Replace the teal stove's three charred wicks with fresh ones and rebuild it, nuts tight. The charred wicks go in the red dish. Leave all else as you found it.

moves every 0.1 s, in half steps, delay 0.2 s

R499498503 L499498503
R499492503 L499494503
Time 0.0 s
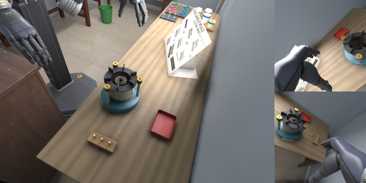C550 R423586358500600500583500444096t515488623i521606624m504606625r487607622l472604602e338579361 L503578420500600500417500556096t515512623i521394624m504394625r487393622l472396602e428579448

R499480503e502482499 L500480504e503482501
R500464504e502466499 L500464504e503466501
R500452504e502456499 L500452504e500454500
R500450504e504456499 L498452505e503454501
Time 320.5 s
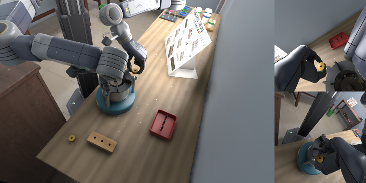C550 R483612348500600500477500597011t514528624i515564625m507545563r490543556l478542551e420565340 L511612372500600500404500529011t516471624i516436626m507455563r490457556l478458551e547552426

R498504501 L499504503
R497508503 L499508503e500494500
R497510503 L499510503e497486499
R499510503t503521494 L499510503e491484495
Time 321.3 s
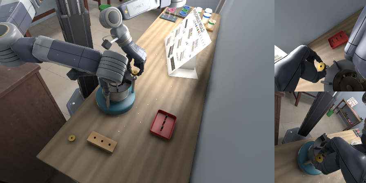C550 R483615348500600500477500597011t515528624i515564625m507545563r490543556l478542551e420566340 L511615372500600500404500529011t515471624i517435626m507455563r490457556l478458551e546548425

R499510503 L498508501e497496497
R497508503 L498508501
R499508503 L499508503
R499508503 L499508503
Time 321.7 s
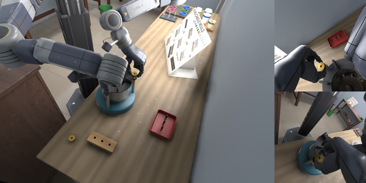C550 R483617348500600500477500597011t516529624i515564625m507545563r490543556l478542551e420567340 L511617372500600500404500529011t515471624i517435626m507455563r490457556l478458551e545547425

Lt503480494
hold
L498502501
Rt501521493 Lt503481494i502520493
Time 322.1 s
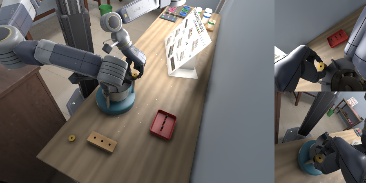C550 R483618348500600500477500597011t516528625i515563625m507545563r490543556l478542551e420568340 L511618372500600500404500529011t515471624i517435626m507455563r490457556l478458551e545547425

R498502501500506500500 L498502501500504500500
R498502501500520500500 L498500501500520500500
R498502501500538500500e463504493 L499500503500540500500
R498502501500560500500 L498502501500560500500
R498502501500580500500 L498502501500578500500e538482569
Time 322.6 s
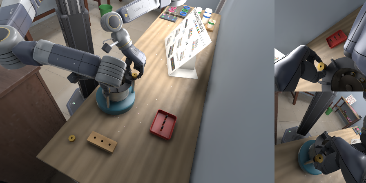C550 R483618348500600500483500599011t515528624i515564625m507545563r490543556l478542551e418569340 L511618372500600500406500535011t516471624i516435626m507455563r490457556l478458551e546547426

R498502501500596500500 L498502501500594500500t501480494i503521493
R498502501500602500500e399516501 L498500501500602500500e539486601
R498502501499596498500 L497500503501596502500
R498502501499586498500e421496507 L497502503501586502500
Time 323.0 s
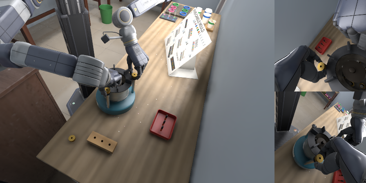C550 R483619348500600500538500592011t514528624i515564625m507545563r490543556l478542551e402572338 L511619372500600500439500579011t517471624i515436625m507455563r490457556l478458551e554544440

R498502501501578497500 L497502503499576503500t500482494i504521493e517516560
R496502501502570499500 L499502503499568503500t499483494i503520493
R496502501500566500500 L499502503500564500500t499484495
R496502501500564500500e473464502 L498502501500562500500t500484495i503519493
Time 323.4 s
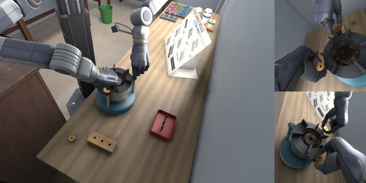C550 R483619348500600500587500550011t514528624i515564625m507545563r490543556l478542551e385571339 L511618372500600501501499600010t517470624i515435626m507455563r490457556l478458551e559543457

R496502501500564500500 L498500501501564502500t501482495i504521493e514584514
R496502501500566500500e498492501 L499500503501566502500t501480494i504521493
R496502501500568500500 L499500503501568502500t501479493
R496502501500570500500 L497500503500570500500i503522492
